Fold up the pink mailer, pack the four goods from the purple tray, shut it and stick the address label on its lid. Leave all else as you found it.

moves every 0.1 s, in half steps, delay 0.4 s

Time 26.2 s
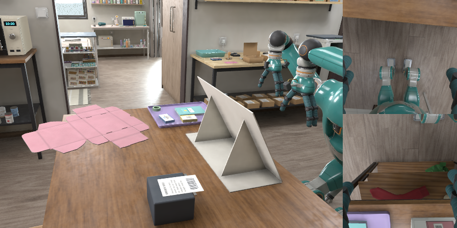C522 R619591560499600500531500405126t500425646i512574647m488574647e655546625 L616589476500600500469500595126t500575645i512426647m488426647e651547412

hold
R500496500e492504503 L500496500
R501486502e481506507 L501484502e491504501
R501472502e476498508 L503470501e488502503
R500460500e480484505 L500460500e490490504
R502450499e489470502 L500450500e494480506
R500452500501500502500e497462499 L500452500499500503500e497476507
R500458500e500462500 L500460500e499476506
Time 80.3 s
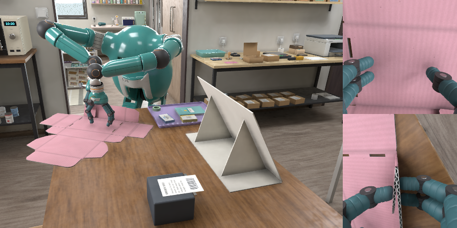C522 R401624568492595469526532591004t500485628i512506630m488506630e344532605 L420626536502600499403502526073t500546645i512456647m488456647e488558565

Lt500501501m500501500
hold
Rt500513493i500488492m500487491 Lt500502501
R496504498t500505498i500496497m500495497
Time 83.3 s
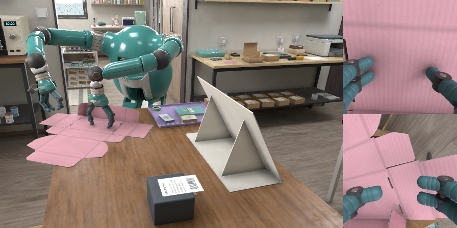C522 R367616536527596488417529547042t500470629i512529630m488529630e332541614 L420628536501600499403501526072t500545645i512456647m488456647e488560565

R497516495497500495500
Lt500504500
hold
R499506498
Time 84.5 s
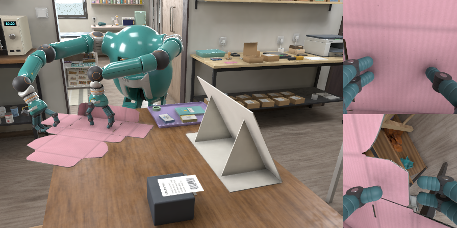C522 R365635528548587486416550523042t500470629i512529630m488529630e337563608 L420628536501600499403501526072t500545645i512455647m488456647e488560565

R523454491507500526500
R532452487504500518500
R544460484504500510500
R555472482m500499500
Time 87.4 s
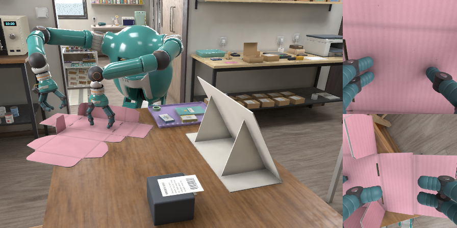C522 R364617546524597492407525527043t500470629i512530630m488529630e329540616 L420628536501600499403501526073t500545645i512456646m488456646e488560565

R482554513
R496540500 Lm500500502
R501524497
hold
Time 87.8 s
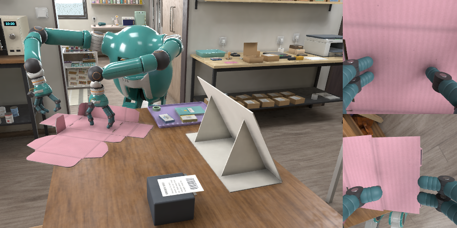C522 R353627557523597493407524527043t500470629i512530630m488529630e322542627 L420628536501600499403501526072t500545645i512455646m488455646e488560565

Lm500500501
hold
Li500502500
hold
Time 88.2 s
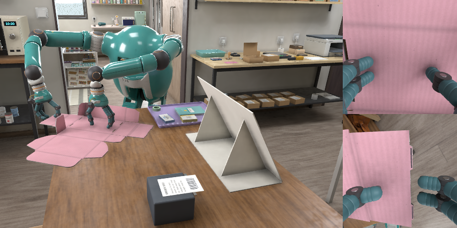C522 R352634559523597494407524527043t500470629i512530630m488529630e321545627 L420628536501600499403501526072t500545645i512456647m488456647e488560565

R501502497 L501532502
R510502496 L501534502
R518502496 L500538500
R523500495
R521500496 Li500502500
R517502497i500498500m500498500
hold
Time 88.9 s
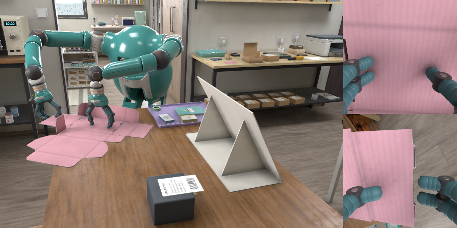C522 R353634559523597493407524527043t500470629i512530630m488529630e321545627 L420628536501600499403501526072t500545645i512456647m488456647e488560565

Ri500495499m500494499 Lt500505501m500501500
Ri500494499m500493499
Ri500493499m500492499
Ri500492499 Li500504500
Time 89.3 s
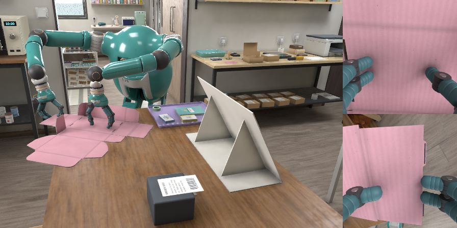C522 R356633559523597493407524527047t500470629i512533631m488534631e322545626 L420628536501600499403501526072t500544645i512455647m488455647e487560565

R513504494m500491498
R516500492i500491498m500490498
R519482493i500490498 Lm500502501
R524462492m500489497 Lt500506501
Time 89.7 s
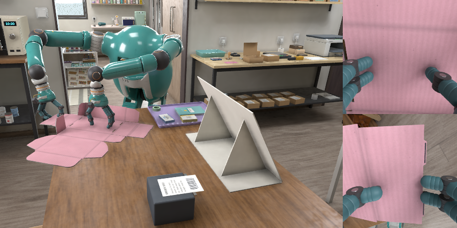C522 R356633559523597493407524527047t500470629i512533631m488533631e322545626 L420628536501600499403501526073t500544645i512455646m488455646e488560565

R531456490i500489497m500488497 Li500505500
R537460487i500488497m500487497e507478493
R541466486i500489497m500488497e510480486
R539472487e515484486
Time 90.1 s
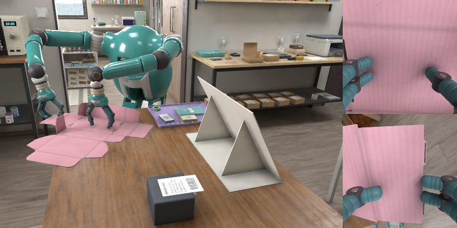C522 R356631559522597494407523527047t500470629i512533632m488533632e322544626 L420628536501600499404501526073t500544645i512455646m488455646e488560565

R529486489i500492497m500491497 Li500503501m500502502
R513496494t500501501 Lm500503502
R487482501500500496500i500496498m500494498
R465470508497500492500t500501502m500497499
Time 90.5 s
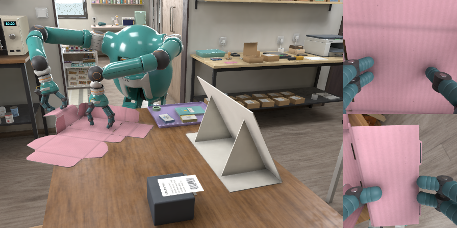C522 R363621557523597493407524527041t500469629i512527631m488528631e323540625 L420628536500600499404501526072t500545645i512457646m488455646e488560565

R446504512498500489500t500500501i500501500m500499500 Lt500505501
R439554512498500489500i500502501m500501501 Li500501500
R450582507t500500499i500505501m500503501
R473582502500502500500i500505501m500506501 Lm500502501
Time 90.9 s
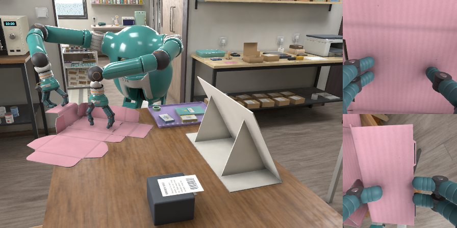C522 R363617557525596492407526527036t500470629i512522629m488523629e323538626 L420628536501600499404501526072t500545645i512457647m488456647e488560565

R499554498500502504500i500505501m500506501
R516522492501500506500i500503501 Lt500505501i500501500
R525506487503500508500 Li500500501
R523506488503500508500e514490477
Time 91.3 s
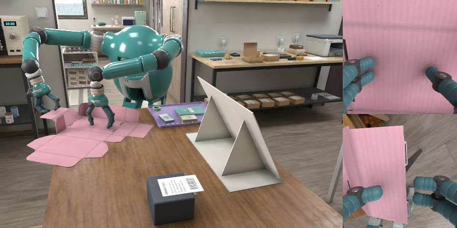C522 R353625560531595491409532526037t500470630i512524629m488523629e319543632 L420628536501600499404501526072t500545646i512457647m488456647e488560565

R515506493
R507504496t500499501 Li500499500
hold
Rt500498502
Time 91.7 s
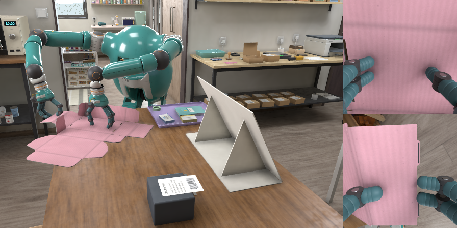C522 R356632559526596492408527527042t500470629i512529630m488529630e320545628 L420628536501600499404501526072t500545646i512457647m488456647e488560565

R501502497t500497502i500498500m500497500
R488502500
R476502503i500497500 Li500499500
R476508503501500502500i500499500 Lt500505500
R484514501502500503500t500501500m500500499
R490514499m500501500 L503538501i500498500m500503500
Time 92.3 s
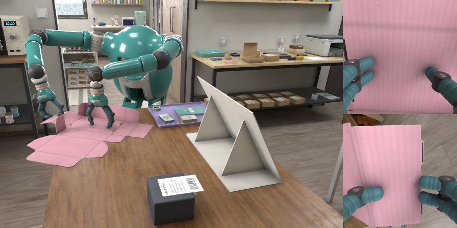C522 R357632559525597492407526527043t500471629i512531631m488531631e321544627 L420628536501600499404501526072t500544646i512456647m488455647e488560565

Rm500501500
Rt500501499i500501500 Lt500505501
Lm500503501
R501502497 Li500497500
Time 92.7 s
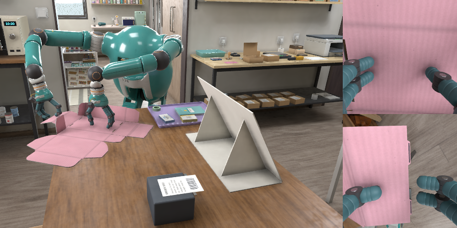C522 R353633560524597493407525527043t500469630i512528631m488528631e320544628 L420628536501600499404501526072t500545645i512457647m488455647e488560565

R510502494 L501540502
R518504491 L501542502
R523504491 Li500497501
R523504491
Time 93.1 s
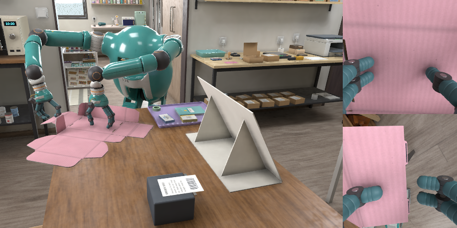C522 R352634560523597493407524527042t500470630i512529631m488529631e320545628 L420628536501600499404501526072t500545645i512457646m488455646e488560565

R514504492t500499501 Lm500504502
hold
Li500497501
hold
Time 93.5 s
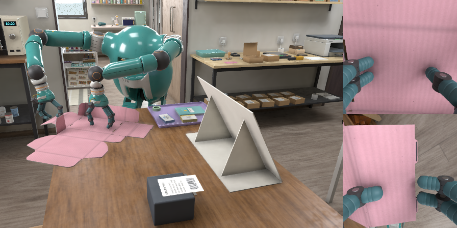C522 R356634559523597493407524527042t500470629i512529631m488529631e321545627 L420628536501600499403501526072t500545645i512456646m488455646e488560565

R500502496t500498502 Lt500506501
R502484496 Lm500505501
R506464494t500498501
R514456492 L503542501
R520460490t500500499
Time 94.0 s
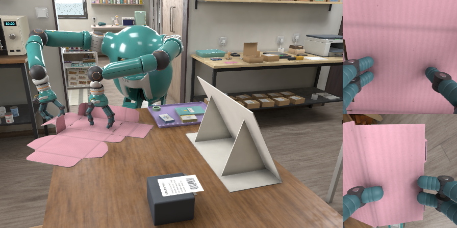C522 R358634559523597493407525527041t500471629i512529631m488529631e322545626 L420628536501600499404501526072t500544645i512456647m488455647e488560565

R528464488t500501499 Li500496500
R532472487e514482484 Lt500506501m500505501
R521484489
R506492494502500499500
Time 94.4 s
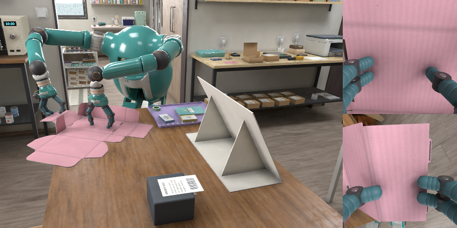C522 R359627558523597493407524527043t500469630i512529631m488529631e322542626 L420628536501600499404501526072t500545645i512456647m488455647e488560565

R479484501500500496500
R458478507497500492500
R442512512497500488500
R439556512498500489500
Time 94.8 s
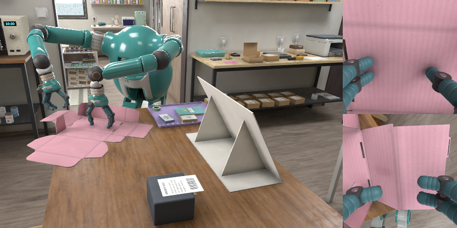C522 R365620556523597493407524527043t500470630i512529631m488529631e324538624 L420628536501600499404501526072t500545645i512456647m488455646e488560565

R455578507
R478578502501500502500
R501552494503500505500
R517522489501500506500
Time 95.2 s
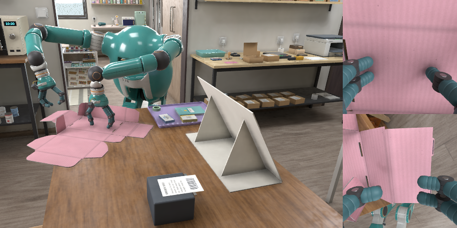C522 R360617558527596491408528527043t500470630i512529631m488529631e320539630 L420628536501600499404501526072t500545645i512455647m488456646e488560565

R526506489501500506500e512492481
R524506490501500506500e514490477
R514506492
R506504494501500502500 Li500498501
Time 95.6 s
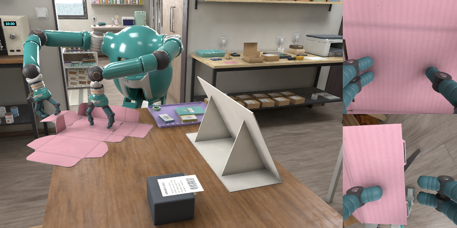C522 R352632560529595492409531527043t500470630i512529631m488529631e319546630 L420628536501600499404501526073t500545645i512455646m488456646e488560565

Rt500498501i500498499m500497499
R504504495
R502504496t500497502i500497499 Lm500505501
R490500499m500496498 Li500499500
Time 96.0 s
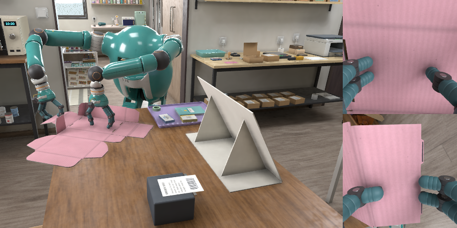C522 R357633559525596492407526527043t500471629i512531631m488531631e321544626 L420628536501600499404501526073t500545645i512455646m488456646e488560565

R476498503i500496498
R474506504501500502500i500498499
R484512501502500503500t500501500i500501500m500500501
R492512498t500501499i500501501m500501501
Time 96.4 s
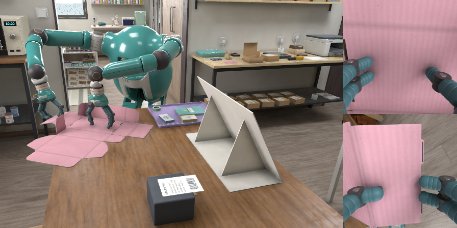C522 R356633559525597492407526527043t500471629i512531631m488531631e321544626 L420628536501600499404501526073t500545645i512455647m488455647e488560565

Lt500505501
hold
Lm500505502
R500504496 Li500499501
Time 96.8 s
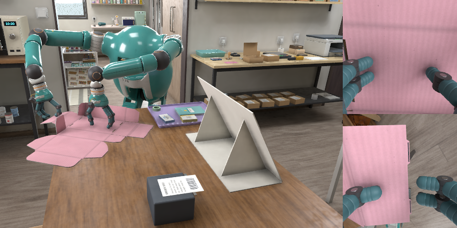C522 R353633560523597493407524527042t500469630i512528630m488528630e321544628 L420628536501600499403501526073t500545645i512455647m488456646e488560565

R507504493 L501544502
R518506491
R524508490 L501546502
R521508489 Lm500505501
R512506493 Lt500505501i500499500
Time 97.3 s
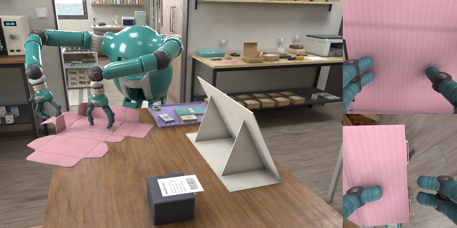C522 R353634560523597493407524527042t500470629i512529631m488529631e321544628 L420628536501600499403501526073t500545645i512455647m488456647e488560565

Rt500498502 Li500500499
hold
hold
Rt500497502
